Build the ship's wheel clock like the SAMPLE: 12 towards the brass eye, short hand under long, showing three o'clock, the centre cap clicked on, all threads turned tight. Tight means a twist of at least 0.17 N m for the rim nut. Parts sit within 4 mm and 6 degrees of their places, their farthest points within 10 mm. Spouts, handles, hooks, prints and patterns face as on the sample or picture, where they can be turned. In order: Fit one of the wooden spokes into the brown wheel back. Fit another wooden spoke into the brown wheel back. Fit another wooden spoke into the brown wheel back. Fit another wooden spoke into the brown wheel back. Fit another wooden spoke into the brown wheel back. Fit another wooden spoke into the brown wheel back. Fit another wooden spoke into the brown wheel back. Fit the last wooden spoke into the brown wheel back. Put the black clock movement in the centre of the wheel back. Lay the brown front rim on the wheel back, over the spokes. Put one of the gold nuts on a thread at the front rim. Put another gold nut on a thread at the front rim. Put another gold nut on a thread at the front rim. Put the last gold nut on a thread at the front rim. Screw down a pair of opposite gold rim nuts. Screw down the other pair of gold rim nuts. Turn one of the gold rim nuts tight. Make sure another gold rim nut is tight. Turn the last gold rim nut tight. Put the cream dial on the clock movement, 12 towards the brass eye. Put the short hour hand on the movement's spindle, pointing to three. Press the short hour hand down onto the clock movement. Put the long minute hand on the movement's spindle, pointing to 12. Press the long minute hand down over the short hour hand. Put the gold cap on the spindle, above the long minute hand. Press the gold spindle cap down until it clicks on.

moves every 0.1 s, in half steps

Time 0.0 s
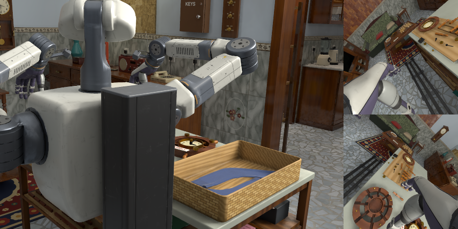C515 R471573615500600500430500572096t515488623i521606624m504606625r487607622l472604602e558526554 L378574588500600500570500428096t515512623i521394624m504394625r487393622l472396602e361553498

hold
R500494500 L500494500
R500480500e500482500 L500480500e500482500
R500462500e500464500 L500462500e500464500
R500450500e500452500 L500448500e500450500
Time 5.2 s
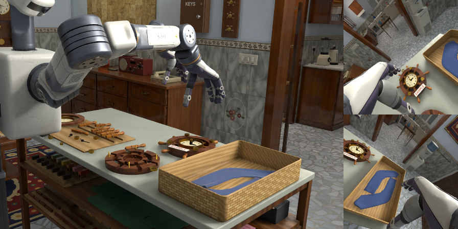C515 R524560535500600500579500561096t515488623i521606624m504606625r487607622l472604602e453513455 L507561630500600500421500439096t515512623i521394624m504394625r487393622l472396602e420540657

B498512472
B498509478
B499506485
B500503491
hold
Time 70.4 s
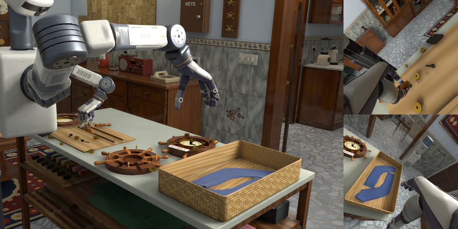C515 R519560527500600500584500555096t515488623i521606624m504606625r487607622l472604602e442513453 L403628682499600501585501553003t515467624i516443626m507456564r490458557l479459551e350551701

L571500393497540500500
L571500393497540500500r500499499l500499499e613504481
L569500392498540499500e615502472
L571500393498538499500e618506462
L571500393497538500500e620510450
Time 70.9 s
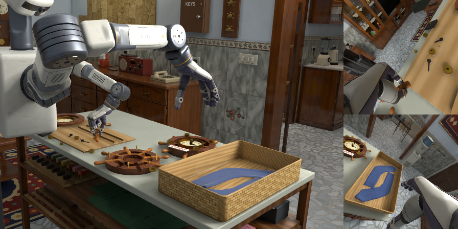C515 R519560527500600500584500555096t515488623i521606624m504606625r487607622l472604602e442513453 L421628655499600500598501522003t515467624i516443626m507455563r490457556l478458551e379553696

L571500393497538500500e617512440
L571500390497540500500e617510428
L570500394497538500500e608510420
L571500393497538500500e605508408
L571500390497540500500e596510400
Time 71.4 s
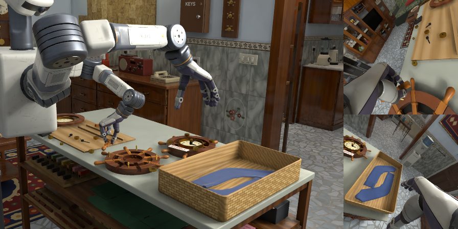C515 R519560527500600500584500555096t515488623i521606624m504606625r487607622l472604602e442513453 L439628629497600499599502488003t515467624i516443626m507455563r490457556l478458550e408556678

L571500390497540500500e591508391
Re500502500 L569500396498538499500e576512389
L565502401500536500500e561538390
L553504422500530500500e538548412
L529522451500522500500e518550443
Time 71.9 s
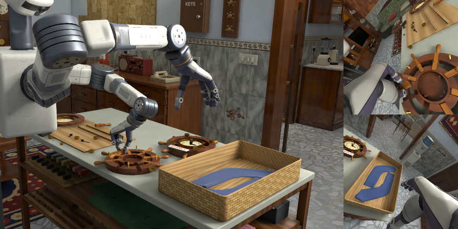C515 R519561526500600500584500555096t515488623i521606624m504606625r487607622l472604602e442513453 L455629605496600499591503459003t515467624i516443626m507455563r490457556l478458550e426562651

L514524480498512499500
hold
hold
hold
hold
L500504500498500496500
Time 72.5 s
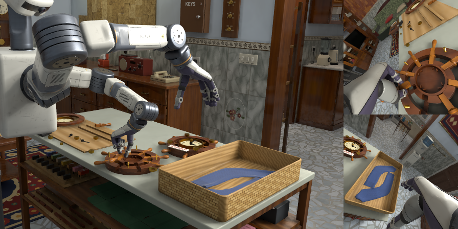C515 R519560526500600500584500555096t515488623i521606624m504606625r487607622l472604602e442513452 L456631604496600498590503456003t515467624i516443626m507455563r490457556l478458550e427566648

L499508502495500491500
L499512502491498482500e485510531
L497516503489496476500e479518539
L496520502489496473500e475516544
L496522502489496473500
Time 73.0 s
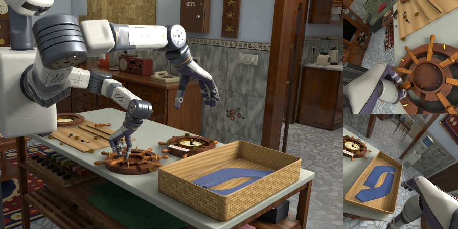C515 R519560527500600500584500555096t515488623i521606624m504606625r487607622l472604602e442513452 L456635604512599492590485458003t515467624i516443626m507455563r490457556l478458550e423569655

L497520500491496480500
L497518500494498488500
L497516500497500495500
L496516502498500499500
L496510502
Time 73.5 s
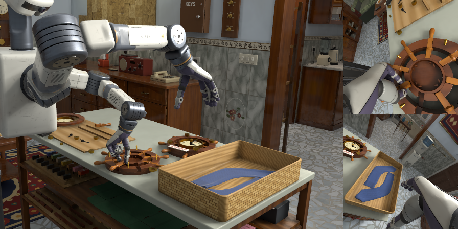C515 R519560526500600500584500555096t515488623i521606624m504606625r487607622l472604602e442513452 L456639604523597487588474460003t515467624i516443626m507455563r490457556l478458550e420571660

L496506502502500504500
L502502501509500515500
L507502498516500528500e523514449
L508504496518500535500
L508508493516500534500
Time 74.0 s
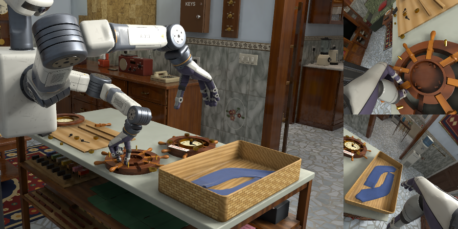C515 R519560527500600500584500555096t515488623i521606624m504606625r487607622l472604602e442513453 L456640604507600495591492459003t515467624i516443626m507455563r490457556l478458550e424574652

L505512497512500523500
L503516497
hold
hold
hold
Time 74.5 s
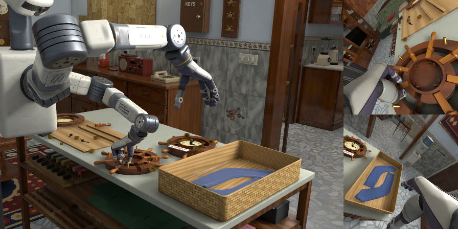C515 R519560527500600500584500555096t515488623i521606624m504606625r487607622l472604602e442513452 L456643604496600501591504459003t515467624i516443626m507455563r490457556l478458550e426575645

hold
L500502500500500500500t501494498i501505498
Lt500501500i500501500
Lt500502500i500498500
L500500500t500504500i499496500
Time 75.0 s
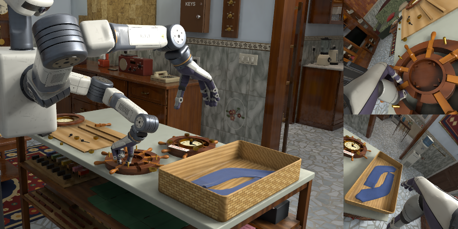C515 R519560527500600500584500555096t515488623i521606624m504606625r487607622l472604602e442513452 L456643604496600501591504459006t515469625i516441626m507455563r490457556l478458550e426575645

Lt500507500i499491500m500500502r500501502l500501501
Lt500505500i499492500m500501505r500503503l501502505
Lt500501500i500496500m500501504r500502506l500501504
Lm500501507r500501504l501502504
L502490501l501501504
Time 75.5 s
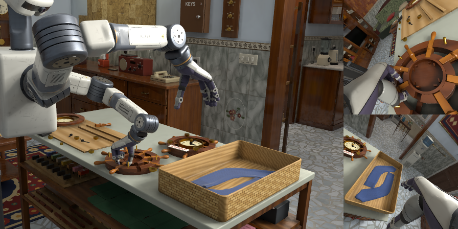C515 R519560527500600500584500555096t515488623i521606624m504606625r487607622l472604602e442513452 L456643604496600501591504459013t515473624i515433626m507457570r490460561l479461556e426575645

L502474501m499500505r500500502l501501504
L499456504500486500500t500502500i500498500r500500502
L496446512500462500500r500500502
L490446528499440502500m500500501r500500502e479484558
L485458544497428500500r500500502e472464580
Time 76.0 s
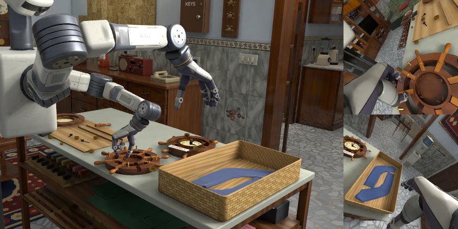C515 R519560526500600500584500555096t515488623i521606624m504606625r487607622l472604602e442513452 L455631607496600499599504486016t515475624i516432626m506457574r490460565l479461559e424572652

L481472559497422500500e458450597
L477484564497422500500e447462598
L476490568497420500500
L474498567498420499500
L476500568498420499500
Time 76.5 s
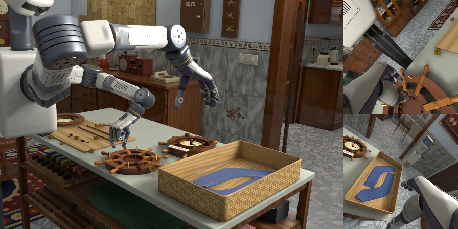C515 R519560526500600500584500555096t515488623i521606624m504606625r487607622l472604602e442513452 L449628623499600496585503552016t515475624i516432626m506457574r490460566l479461559e409566675

L476500568498420499500
L474500567498422499500
L476500565498422499500
L476502565498422499500
L476500565500422497500
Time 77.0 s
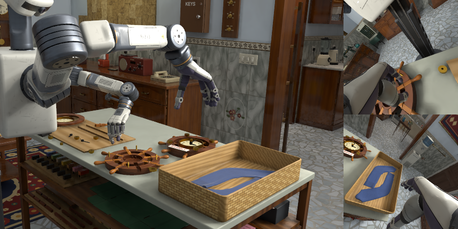C515 R519560527500600500584500555096t515488623i521606624m504606625r487607622l472604602e442513452 L443628639503600496533503594016t515475624i516432626m506457574r490460566l479461559e383568693

L476500565500422497500e384488542
L476500565500420497500e386484534
L474500567500420497500e387482525
L476500565501422498500e391480517
L477500566501422498500
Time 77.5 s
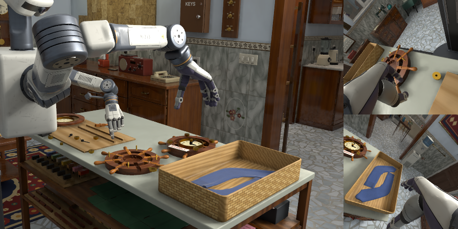C515 R519560527500600500583500555096t515488623i521606624m504606625r487607622l472604602e442513452 L437628656507600500466502594016t515475624i516432626m506457574r490460566l479461559e354564700

L477500564501422498500
L476502565501422498500
L477500564501422498500
L480500563501422498500
L479500565503420500500
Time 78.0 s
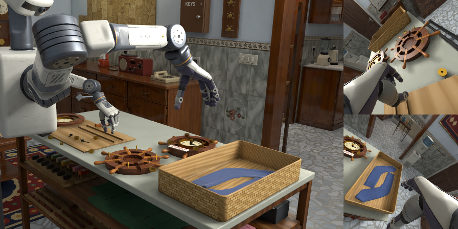C515 R519560527500600500584500555096t515488623i521606624m504606625r487607622l472604602e442513452 L431628672506600506414502551016t515475624i516432626m506457574r490460566l479461559e332560699

L478500562503422500500
L479500565503420500500
L479500565503422500500
L479500568503420500500e478490495
L480500566502420501500
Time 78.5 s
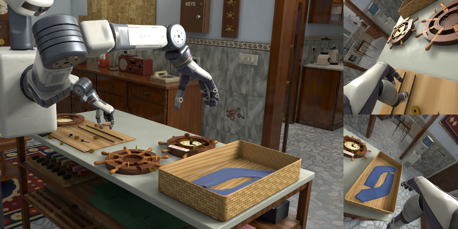C515 R519560527500600500584500555096t515488623i521606624m504606625r487607622l472604602e442513452 L424628689500599510401502486016t515475624i516432626m506457574r490460566l479461559e322558697

L480498566502420501500
L479500565502420501500
L479500568503420503500
L479500568503420503500
L479502568503420503500
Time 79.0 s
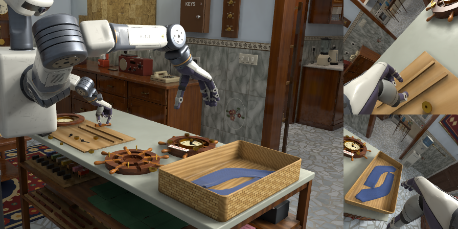C515 R519560527500600500584500555096t515488623i521606624m504606625r487607622l472604602e442513452 L418628705492599509432501426016t515475624i516432626m506457574r490460566l479461559e325559697

L479502568500420503500
L480500566500420503500e544508510
L480500566500420503500e547506509
L479500568500420503500e548508508
L476502568499420504500e546508506
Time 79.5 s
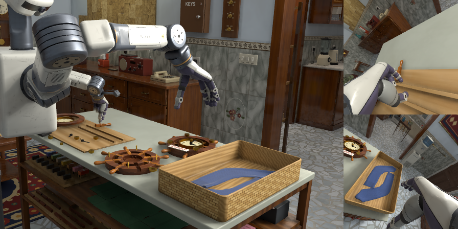C515 R519560526500600500584500555096t515488623i521606624m504606625r487607622l472604602e442513452 L413628722488599501495500400016t515475624i516432626m506457574r490460566l479461559e334561699

L477502566499422504500e552508506
L479500568500422503500
L479500568500422503500
L477502564499424502500
L478508559499426502500
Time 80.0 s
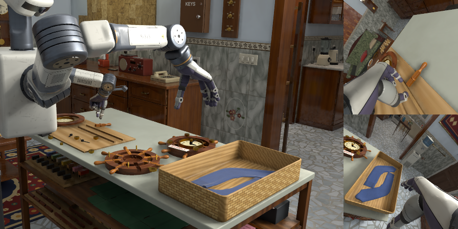C515 R519560527500600500584500555096t515488623i521606624m504606625r487607622l472604602e442513452 L406628738488599491559500419016t515475624i516432626m506457574r490460566l479461559e347564700

L484510546499444502500
L493506525500472503500
L498502506502492501500
hold
L498498499
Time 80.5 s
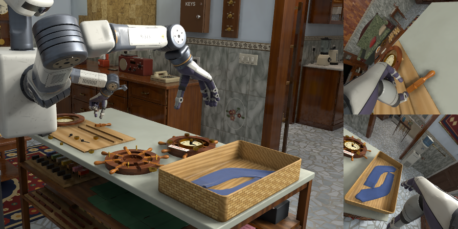C515 R519560526500600500584500555096t515488623i521606624m504606625r487607622l472604602e442513453 L405630742489599489573500432016t515475624i516432626m506457574r490460566l479461559e353566700

hold
hold
L500510503500490500500
L499516504500482500500
L499514504500484500500
hold
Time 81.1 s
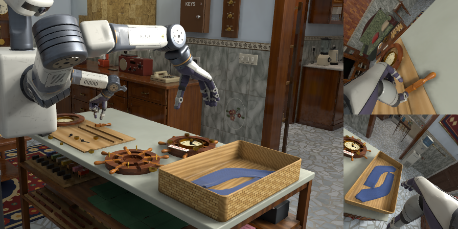C515 R519560527500600500584500555096t515488623i521606624m504606625r487607622l472604602e442513452 L405632743490599488579500438016t515475624i516432626m506457574r490460566l479461559e355567700

hold
hold
L501510498497500500500
L503522500496500502500
L503538503496502502500e514508496
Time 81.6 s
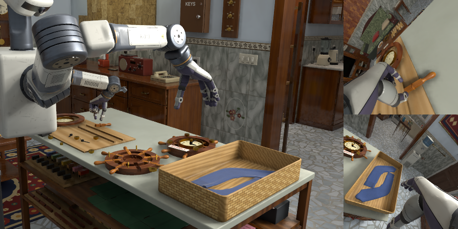C515 R519560526500600500584500555096t515488623i521606624m504606625r487607622l472604602e442513452 L405634743490599487579500439016t515475624i516432626m506457574r490460566l479461559e356568700

L503546503t500495500i500506500
L500542500499500502500
L498530499t500495500i500507500
L500512500t500496500i500507500
Lt500496500i501507500
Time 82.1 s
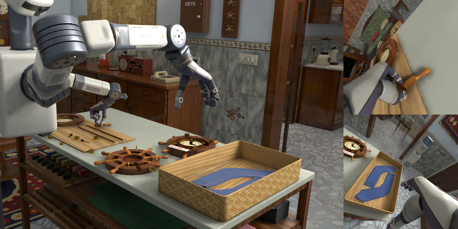C515 R519560527500600500584500555096t515488623i521606624m504606625r487607622l472604602e442513452 L405642743489598485579500438006t515469624i516439626m506457574r490460566l479461559e359571699

L500500500t500496500i501507500
Lt500498500i501504499
Lt500494498i501508497m500500499r500500499
Lt501489496i502511495m500500497r500500497l500500498
Lt501487496i501512496l501500497
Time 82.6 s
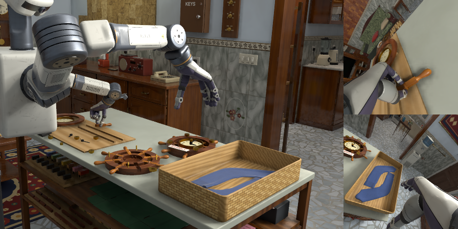C515 R519560527500600500584500555096t515488623i521606624m504606625r487607622l472604602e442513452 L405642743489598485579500438003t515468624i517443626m506457573r490460564l479461559e359571699

L500492500i501511496m500500497r500500497
L500476500m500500497r500500497l501499497
L507452488501510498500m500500497r500500497
L516430464501524498500
L530434431503538497500m500500497r500499497l500500498
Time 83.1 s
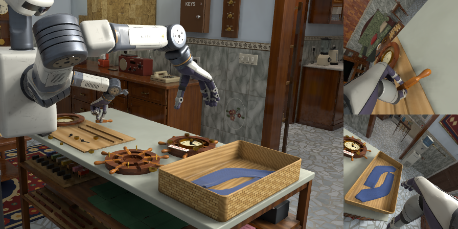C515 R519560527500600500584500555096t515488623i521606624m504606625r487607622l472604602e442513452 L407634740489598487574500433003t515467624i516443626m506457568r490460560l479460554e355567700

L542456403503546497500e475480506
L551482382503550497500m500500497l500500498e493490502
L554496376503552497500e507496501
L554500376503552497500m500499497r499499499l500499499
L554500376501552496500
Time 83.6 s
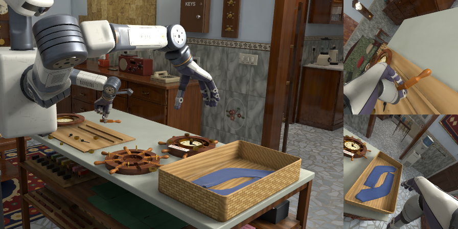C515 R519561527500600500583500555096t515488623i521606624m504606625r487607622l472604602e442513452 L419628713488599496540501408003t515467624i516443626m506456564r490459557l479460552e354565700

L554500376501550496500
L554502376501550496500m500499499r500499499l500499499
L554502376499552494500e552510490
L554500376499552494500e560508486
L553498381499550494500e562510483
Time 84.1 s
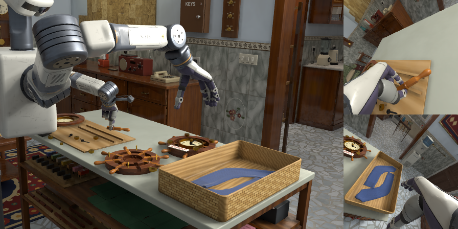C515 R519560527500600500584500555096t515488623i521606624m504606625r487607622l472604602e442513453 L433628683491600502496501400004t515467624i516443626m506455563r490458556l478459551e365568698

L554500379498550496500e569514478
L552502378498552496500e571512475
L554500376498552496500e575510471
L552500378498550493500e573510467
L551500379497550495500e571510462
